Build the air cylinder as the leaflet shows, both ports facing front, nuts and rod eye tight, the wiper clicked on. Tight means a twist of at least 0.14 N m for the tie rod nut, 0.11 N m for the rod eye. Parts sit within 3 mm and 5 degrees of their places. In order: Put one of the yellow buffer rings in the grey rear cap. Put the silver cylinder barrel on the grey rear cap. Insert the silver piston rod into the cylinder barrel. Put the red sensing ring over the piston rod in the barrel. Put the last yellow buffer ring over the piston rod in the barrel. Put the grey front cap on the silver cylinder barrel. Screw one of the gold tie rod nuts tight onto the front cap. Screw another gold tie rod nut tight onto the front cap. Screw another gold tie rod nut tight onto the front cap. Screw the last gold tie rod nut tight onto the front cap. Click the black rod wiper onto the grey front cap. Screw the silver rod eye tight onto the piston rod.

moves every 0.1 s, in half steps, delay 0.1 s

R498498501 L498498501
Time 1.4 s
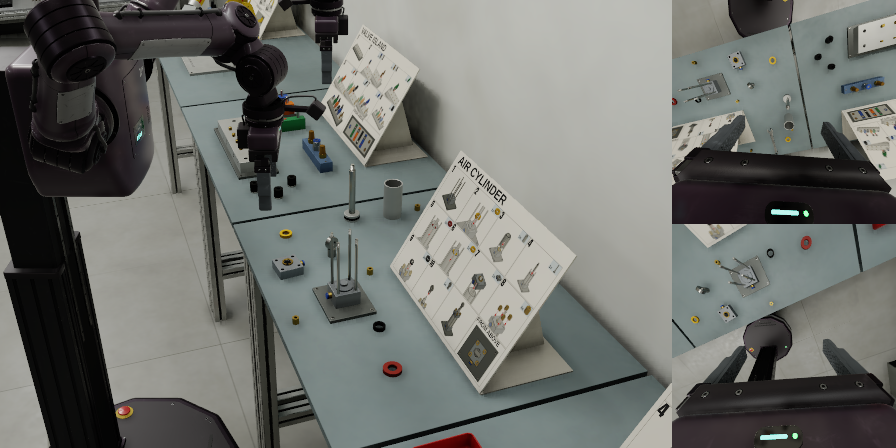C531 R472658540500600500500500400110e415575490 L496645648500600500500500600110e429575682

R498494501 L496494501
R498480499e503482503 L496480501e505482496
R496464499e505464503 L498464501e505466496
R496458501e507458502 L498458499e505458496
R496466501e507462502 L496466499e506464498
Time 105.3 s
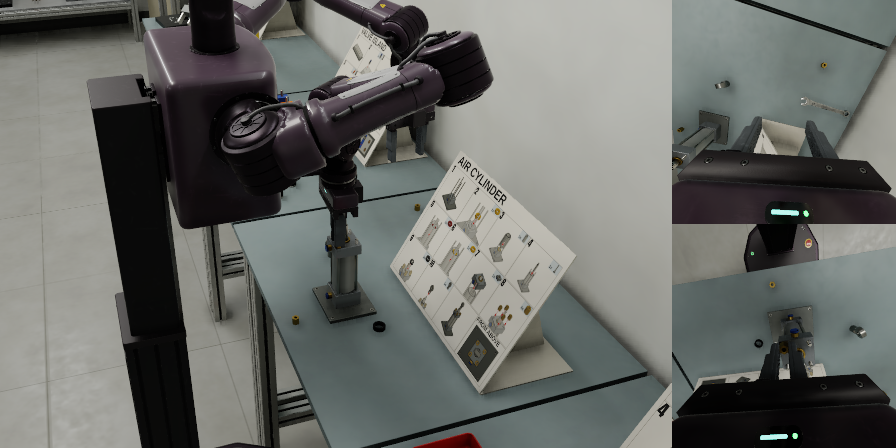C531 R502699563500600500474500596012e543594513 L539687631500600500588500548062e477595665

R499500498500614500500
R499500498500614500500
R499500498500612500500e508518493
R499500498502612499500
R499500498502614499500e501500496
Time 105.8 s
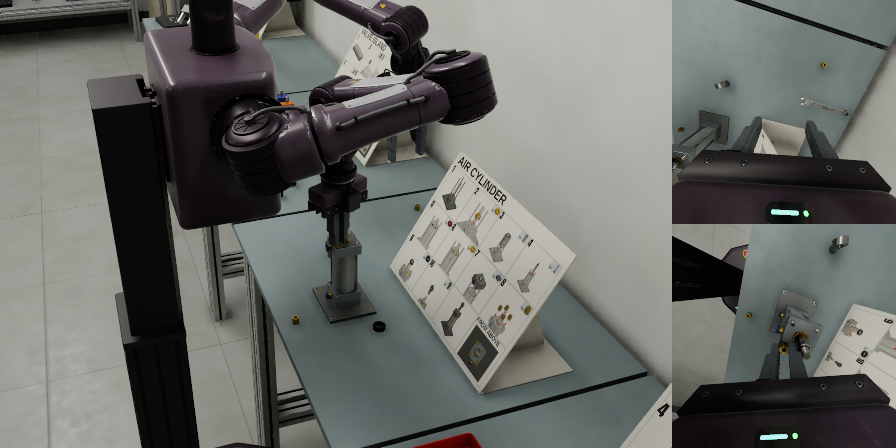C531 R502699563500600500580500560012e545600512 L539687631500600500588500548062e477595665

R499500496500606500500e498490499
R499500496500564500500
R499500496500522500500
hold
hold
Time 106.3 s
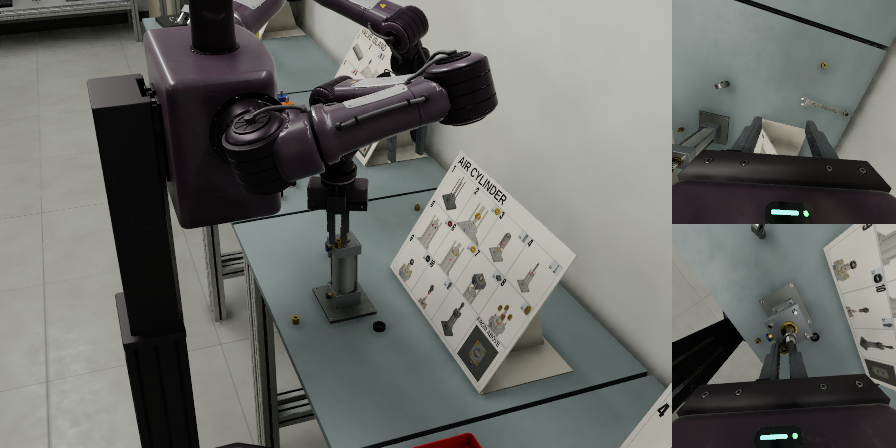C531 R502699563500600500600500491012e545600511 L539687631500600500588500548062e477595665

R499500496500498500514
R499500498500498500506
R499500498500500500500
hold
hold
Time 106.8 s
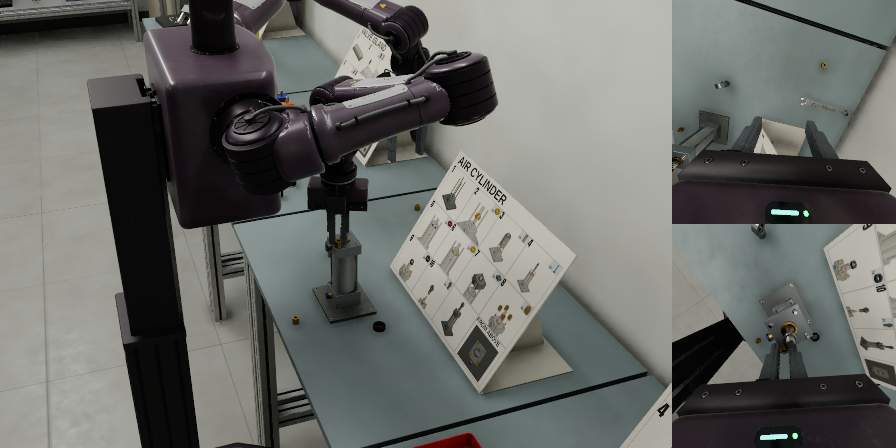C531 R502699563500600500600500491012e545600511 L539687631500600500588500548062e477595665

R497498497
hold
R497490497
R496482495500496500500
R493486492500478500500
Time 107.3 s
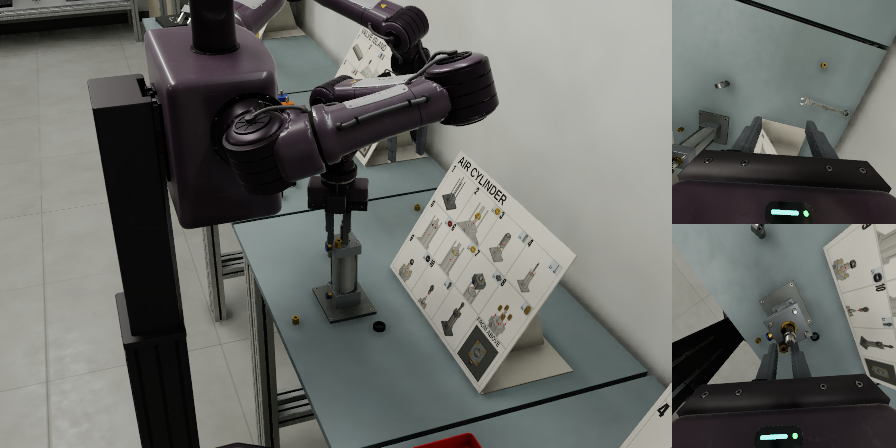C531 R502698562500600500600500491018e545600511 L540687631500600500588500548062e477595665

R493496492500456500500e498488494
R496500493500426500500e495482497
R499500496500398500500e494480500
R498498499500388500500
R498498499502386499500
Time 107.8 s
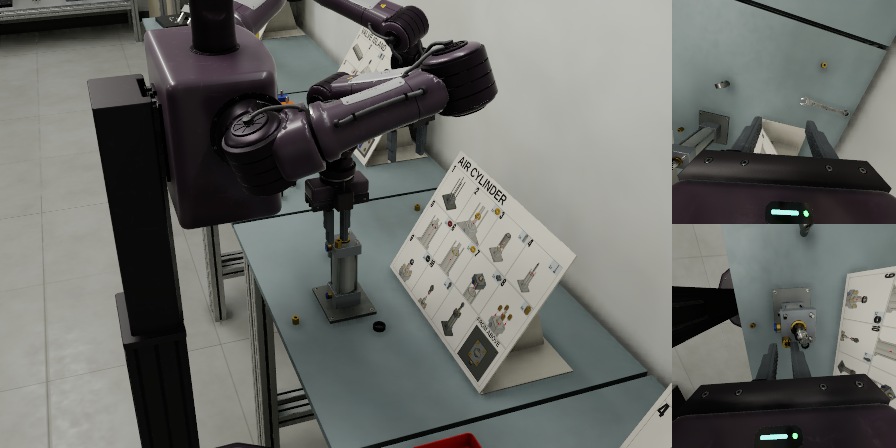C531 R501697561500600500589500545018e544595510 L539687631500600500588500548062e477595665

R497500497502386499500e490478501
R499500496499386498500
R499498498500386500500
R499498498500386500500
R499500498500386500500e488478503
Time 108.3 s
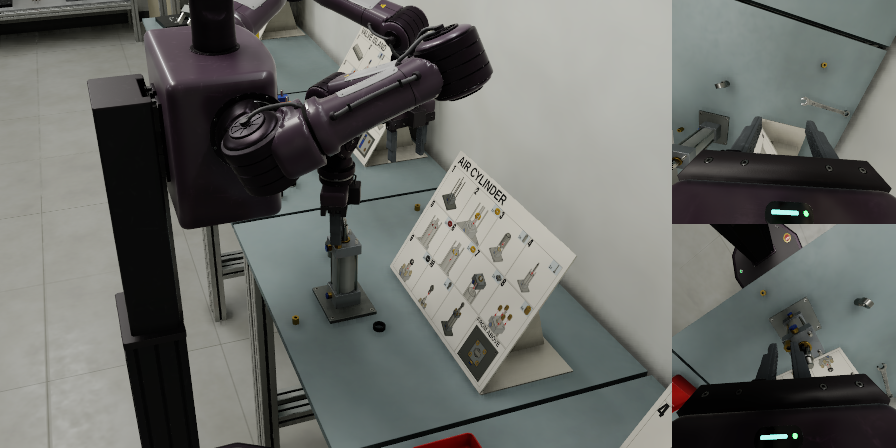C531 R501697561500600500511500599018e541590511 L539687631500600500588500548062e477595665

R498500499500386500500
R498498499500386500500
R497498497500386500500e488478503
R497498497500386500500
R499500498500386500500
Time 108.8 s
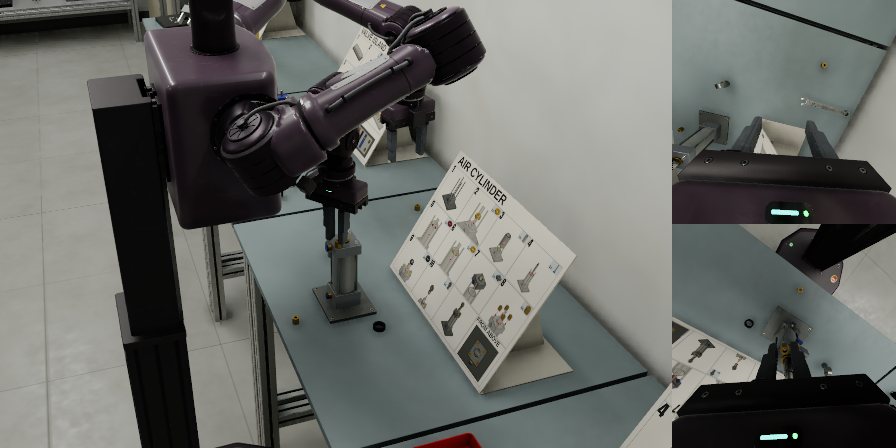C531 R501697561500600500411500546018e538584513 L539687631500600500588500548062e477595665

R499500498500386500500e487478504
R499498498500386500500
R499498498500386500500
R497500497500386500500e485478504
R497500497500386500500
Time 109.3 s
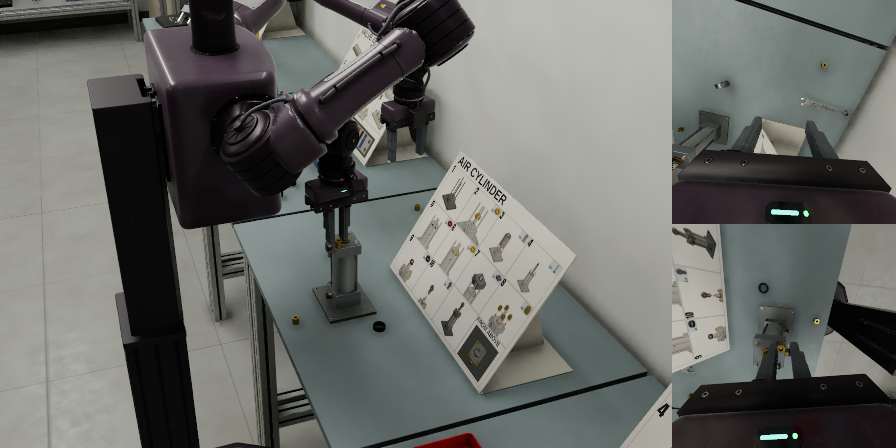C531 R501697561500600500419500442018e534578515 L539687631500600500588500548062e477595665

R498498499500386500500
R497498497501386502500e483480505
R499500498500390500500
R503500503500412500500
R504500507500438500500
